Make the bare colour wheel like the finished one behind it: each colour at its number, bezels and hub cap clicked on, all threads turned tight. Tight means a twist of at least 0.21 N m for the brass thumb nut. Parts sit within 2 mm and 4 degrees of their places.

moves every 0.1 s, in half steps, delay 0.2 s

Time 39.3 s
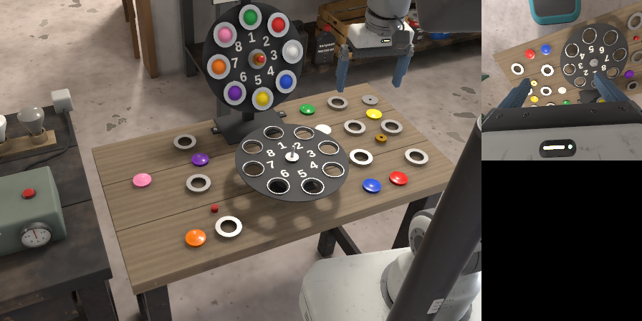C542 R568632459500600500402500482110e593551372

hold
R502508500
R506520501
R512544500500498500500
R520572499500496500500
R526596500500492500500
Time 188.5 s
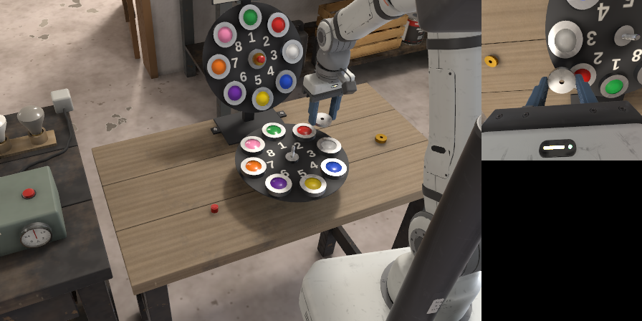C542 R552676485500600500408500460047e577560416

R435484422
R447494436
R459504449
R474512470
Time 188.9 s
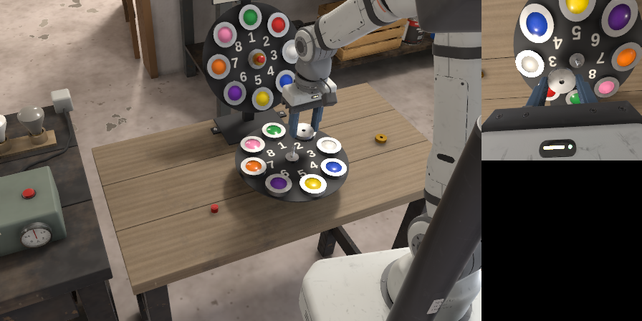C542 R539673470500600500408500460047e575556406

R486516484
hold
R498504500
hold
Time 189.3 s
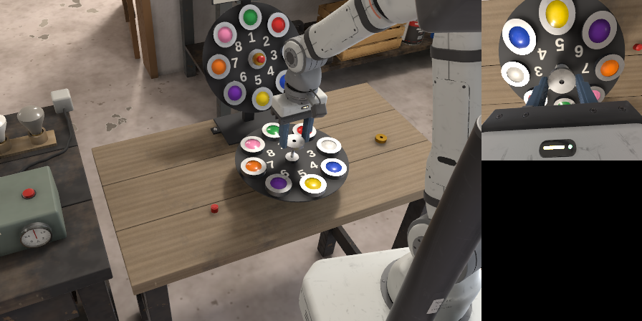C542 R536676465500600500408500460047e574556405

R500500500
hold
hold
R502502500
R502508500
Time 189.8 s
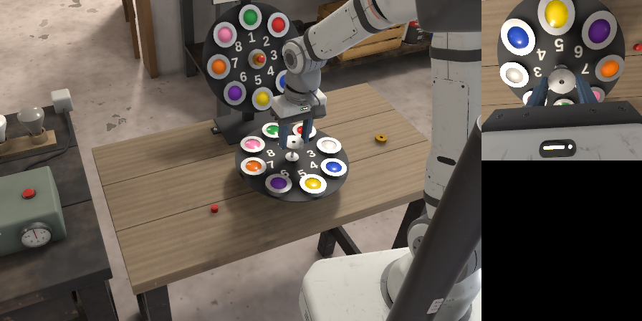C542 R536676465500600500408500460047e573556405

R502514500
R500520500
R500524500
R500530500
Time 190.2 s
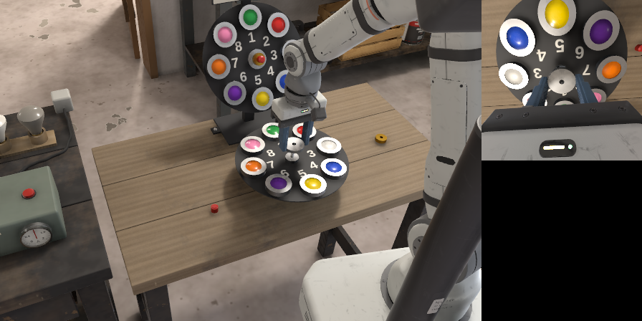C542 R536678465500600500408500460047e573557407

R500530500
R500526500
R500516500
R500508500
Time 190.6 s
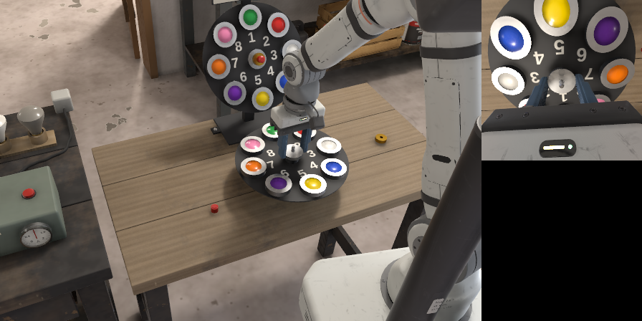C542 R536684465500600500408500460047e570559410

hold
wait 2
R500500500500500500510
R500500500500500500508
hold
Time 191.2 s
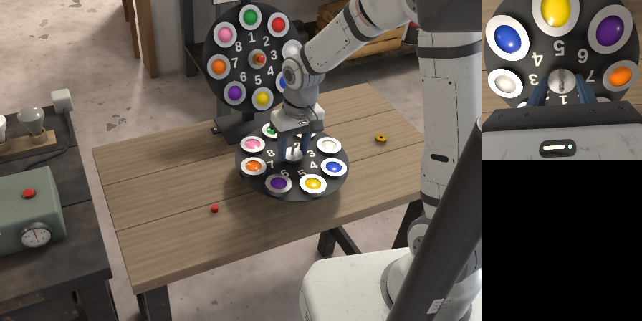C542 R536685465500600500408500460047e570559411

hold
R500494500
R500482500
R506464503
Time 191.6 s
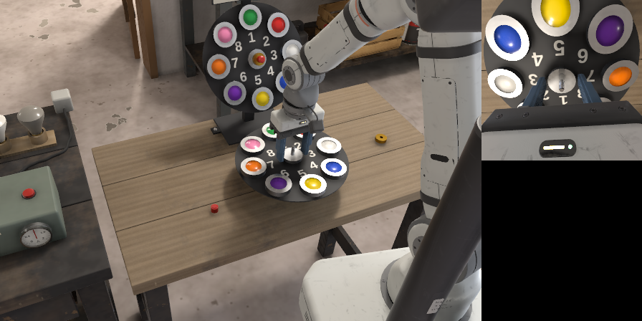C542 R536685465500600500408500460055e570559411

R515442508
R534434519
R560444535
R580470546500500500489
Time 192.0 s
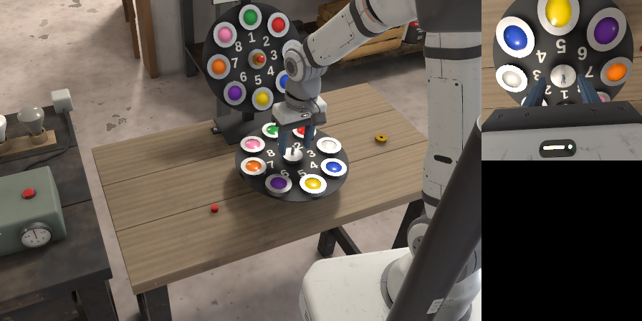C542 R538677467500600500408500460055e575556405

R591500554
R591522554
R591534554
R591540554
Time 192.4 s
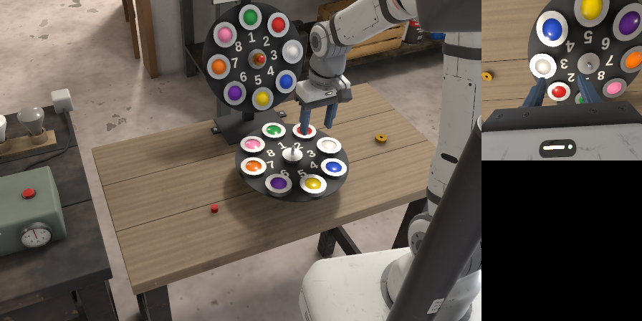C542 R553672476499600500408499460050e580556408

R591542552
R589542554
R589544552
R587546551
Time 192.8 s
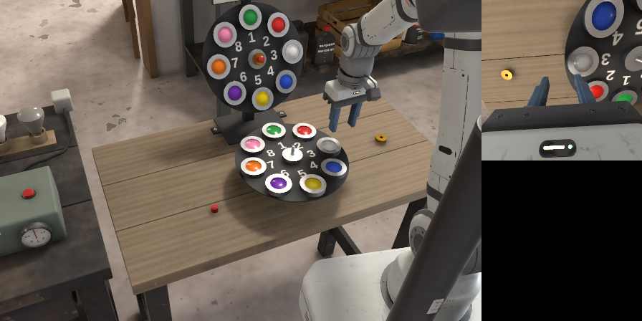C542 R571680486499600500408499460044e585560419

R587548551
R582548548
R574548543
R560546535
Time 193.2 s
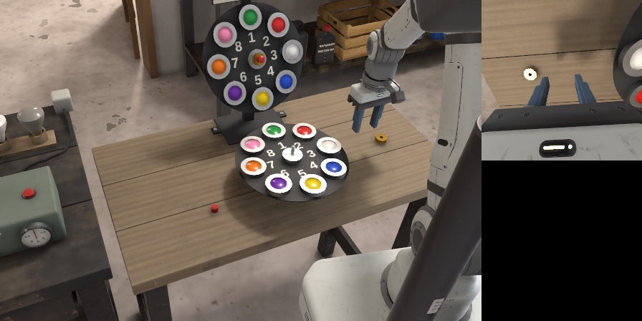C542 R589689497499600500408499460044e591566431

R545542527
R528536516
R515526508
R506514503
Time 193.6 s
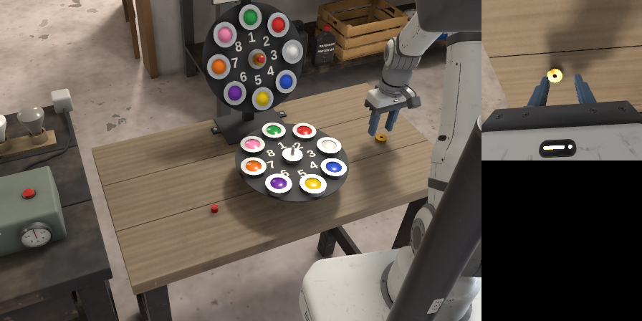C542 R600698503499600500408499460044e596573440

hold
hold
hold
R500500500
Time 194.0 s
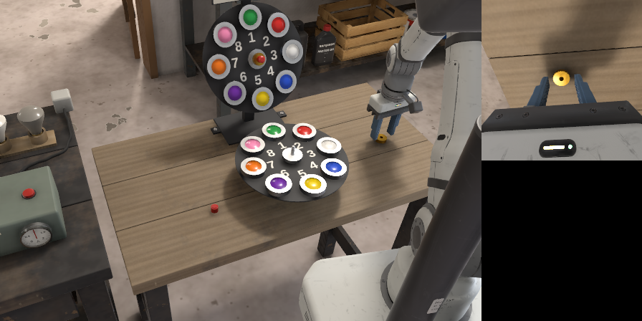C542 R602701504500600500408500460044e596574441

R500502500
R500508500
R500514502
R500520500
R500520500
R500514500
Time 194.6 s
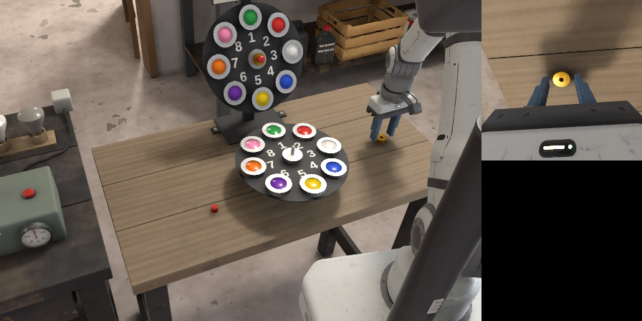C542 R602703504500600500408500460044e596575442

R500508500
R500502500
hold
R500498500500500500477
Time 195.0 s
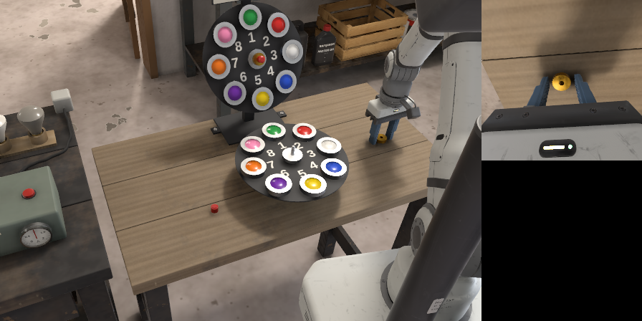C542 R602706504500600500408500460044e596576444

hold
R500500500
hold
hold
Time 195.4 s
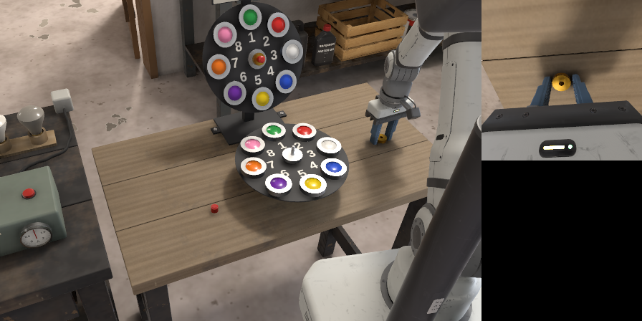C542 R602706504500600500408500460030e596576444

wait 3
R496488497
R491476495
R472456484500490500500
R452444471500476500500
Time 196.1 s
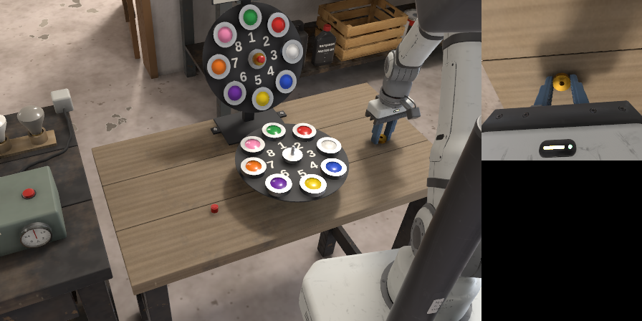C542 R601704504500600500408500460029e596575442

R431438458500458500500
R419440450500442500500
R411444446498430500500
R409448446498422500500
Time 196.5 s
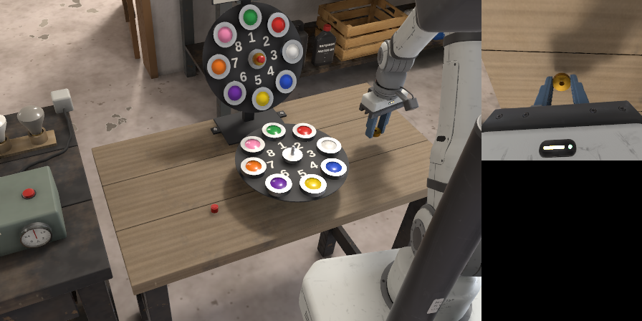C542 R591694498500600500418500443029e590566431

R411454448500418500500
R413458447500416502500
R413458447500416502500
R411458446498418500500
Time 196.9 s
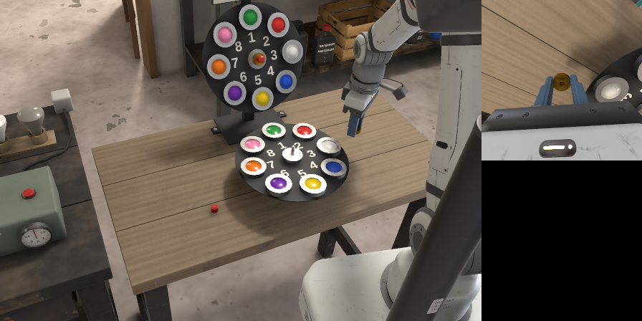C542 R573684487501600500459501409029e583560419

R407462446498420500500
R405466446500424500500
R409470446500432502500
R416478451500444502500
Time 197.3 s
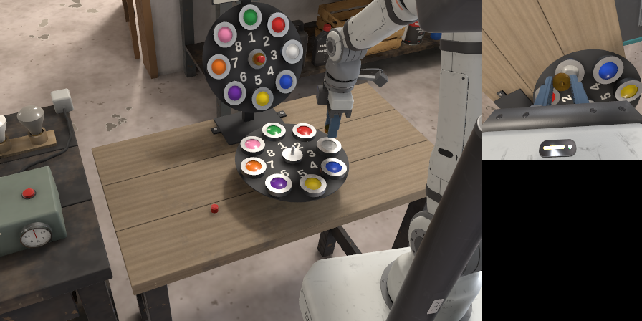C542 R555676476501600500515500401029e579557408

R431494459498460502500
R446506470500476500500
R466514481500488500500
R483514489
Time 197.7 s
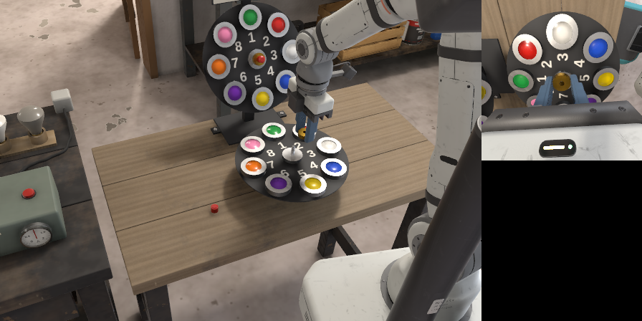C542 R539673467500600500549500413029e575556404

R496510497
hold
hold
hold
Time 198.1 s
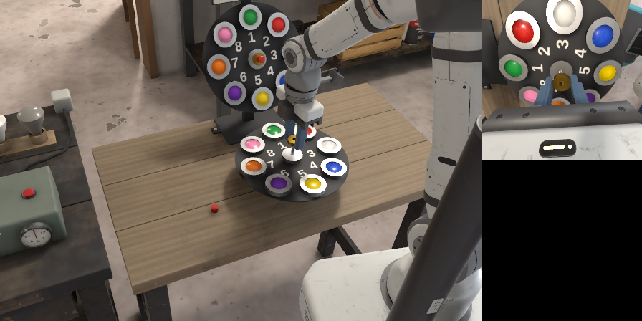C542 R536675465500600500551500414029e574556405

R502504502
R502508502
R502512502
R502514500
R500518500
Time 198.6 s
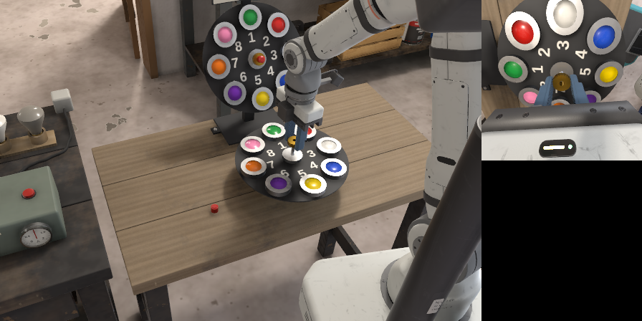C542 R536677466500600500551500414029e573557406

R500520500
R500520500
R502516500
R500510500
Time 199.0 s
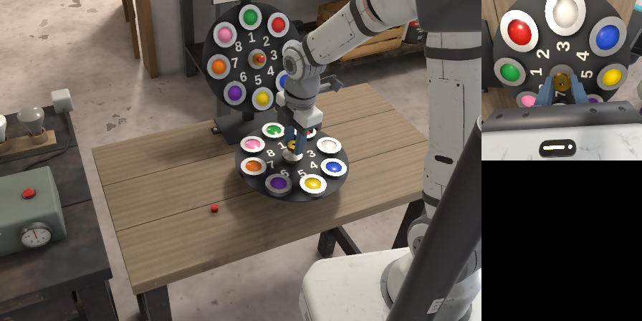C542 R536680465500600500551500414029e572558408

R500506500
hold
R502500500
hold
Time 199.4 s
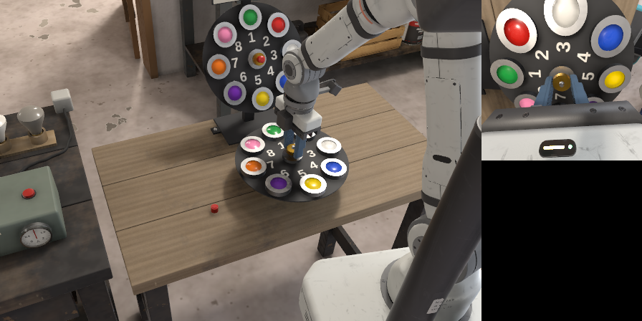C542 R536682466500600500551500414029e571558409

hold
R502500500500520500500
R502500500500544500500
R502500500500576500500
R502500500500602500500
R502500500500618500500
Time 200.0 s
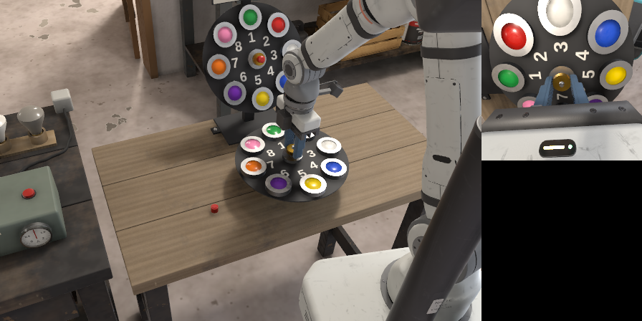C542 R536682466500600500534500406029e571558409

R502500500500616500500
R502500500500590500500
R502500500500562500500
R500500500502546500500
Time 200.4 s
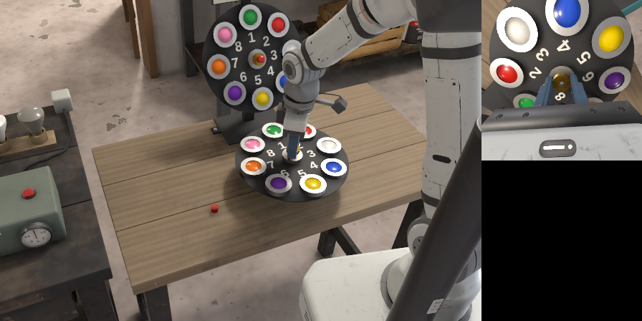C542 R536682465500600500460500408029e571558409

R500500500502542500500
R500500500500542500500
R500500500500546500500
R500500500500572500500
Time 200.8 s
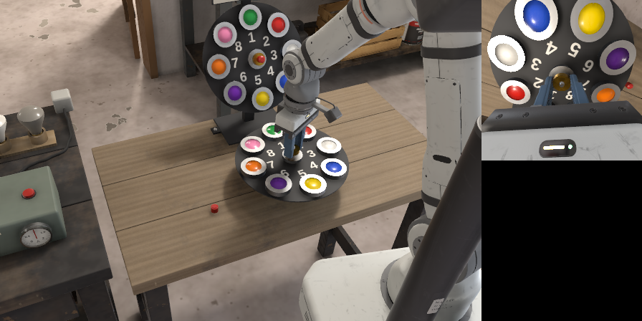C542 R536682465500600500433500425029e571558409

R500500500500600500500
R500500500500616500500
R500500500500620500500
R500500500500620500500
